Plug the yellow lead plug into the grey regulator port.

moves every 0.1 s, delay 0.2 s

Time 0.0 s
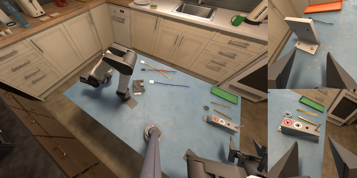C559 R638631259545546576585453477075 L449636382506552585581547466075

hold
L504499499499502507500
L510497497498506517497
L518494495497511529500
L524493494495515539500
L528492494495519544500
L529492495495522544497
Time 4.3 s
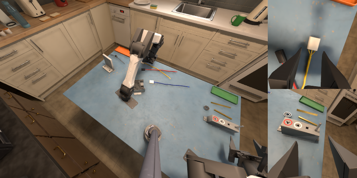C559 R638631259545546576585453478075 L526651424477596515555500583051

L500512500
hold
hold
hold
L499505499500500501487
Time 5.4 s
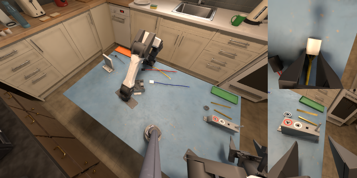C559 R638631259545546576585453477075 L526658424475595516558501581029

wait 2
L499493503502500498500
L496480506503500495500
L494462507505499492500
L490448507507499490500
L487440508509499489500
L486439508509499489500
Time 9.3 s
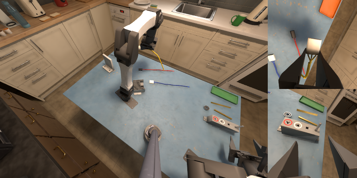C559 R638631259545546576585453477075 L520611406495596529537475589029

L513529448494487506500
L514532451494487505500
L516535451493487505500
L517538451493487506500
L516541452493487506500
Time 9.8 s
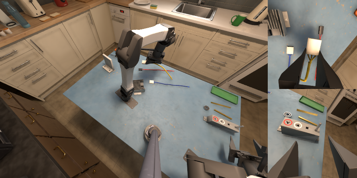C559 R638631259545546576585453477075 L526623383483597517520487597029

L513542456493487506500
L510540462494489505500
L507535469496492504500
L501530479
L497525489499498501500
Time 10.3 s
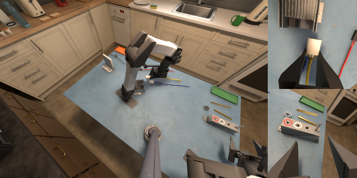C559 R638631259545546576586453477075 L533642362472596501500499600029

L495520495
L496513497
L498507498
L499504498
hold
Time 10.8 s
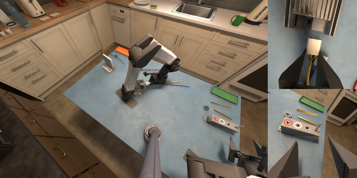C559 R638631259545546576585453478075 L532653357471596499496500600029

hold
L498501499
L495503499
L493504499500500501500
L492503499501500500500
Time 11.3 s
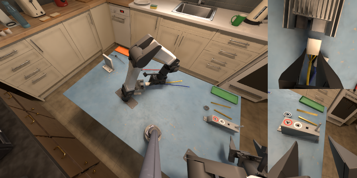C559 R638631259545546576585453477075 L532654357471596499496500600029

L492501500
hold
hold
hold
L497499503
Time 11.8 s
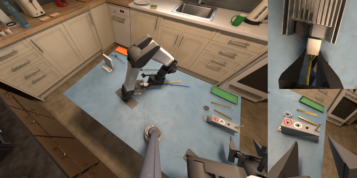C559 R638631259545546576585453477075 L529655357471596499496500600029

L496498505
L496498504
L496498502
L495499501
L494499501
L494499501
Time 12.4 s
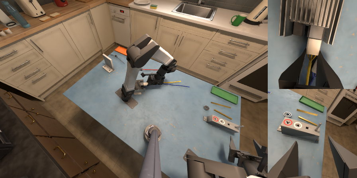C559 R638631259545546576585453478075 L528655358471596499496500600029

L493498500
hold
L493499501
hold
hold
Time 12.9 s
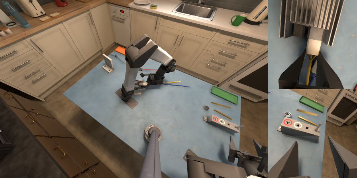C559 R638631259545546576585453477075 L528654357472596499496499600029

L490498499500501503500
L484497498500501505500
L473493497499502510500
L463489496498503516500
L450484494497503523500
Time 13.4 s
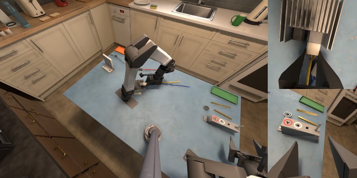C559 R638631259545546576585453477075 L525654357471596500496499600029

L437479493496504530500
L424472492494506537500
L411464491493507543500
L402455491492508549500
L394448491490509556500
L390443491489510560500
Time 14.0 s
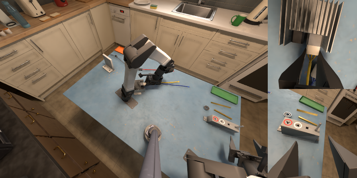C559 R638631259545546576585453478075 L523654357469595501497498600029

L387440490489511562500
L386439490488511562500
hold
hold
hold
L386438495489513565500
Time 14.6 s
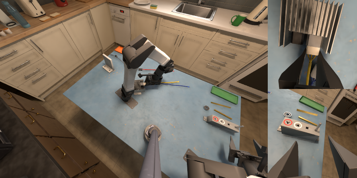C559 R638631259545546576585453478075 L522654357469595501496498600029

L383436499490515567500
L384436499
L384436499
hold
hold
L393445499491513560500
L403453499493511553500
L414462500495510547500
L425470501496508540500
L437477502497507533500
L449484503499506526500
L462489505500504519500
L473495505500504513500
L488499507501503505500
L502503508502502498500
L517505509503502491500
L529506510503501486500
L530506510503501485500
L530506511
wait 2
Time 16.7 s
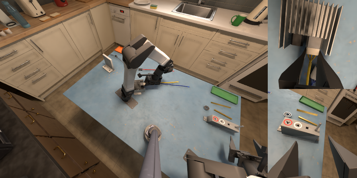C559 R638631259545546576585453477075 L524655357472596500496498600029

L513502506501501493513
L499499502500501499500
L496498501499501501500
L499498501
L503492500
L508483501500500499533
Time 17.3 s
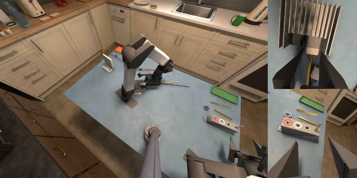C559 R638631259545546576585453478075 L523654357472596500497499600042

L513471502502500493500
L517463501505501487500
L517459500506502483500
L515460501506502482500
L511465502505501483500
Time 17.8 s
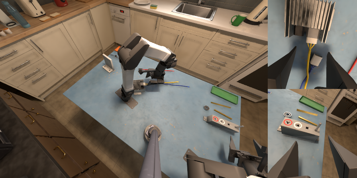C559 R638631259545546576586453477075 L528643358482598504497496600075

L509470501504501486500
L506480499503501491500
hold
hold
hold
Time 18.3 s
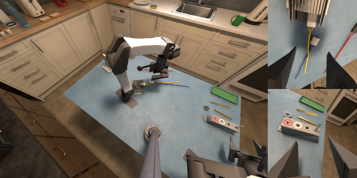C559 R638631259545546576585453478075 L533630359504599511497489599075

hold
hold
hold
hold
hold
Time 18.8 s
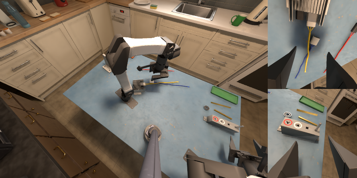C559 R638631259545546576585453477075 L533630359504599511497489599075

hold
hold
hold
hold
hold
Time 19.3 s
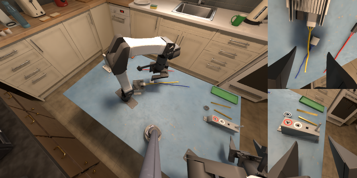C559 R638631259545546576585453477075 L533630359504599511497489599075

done
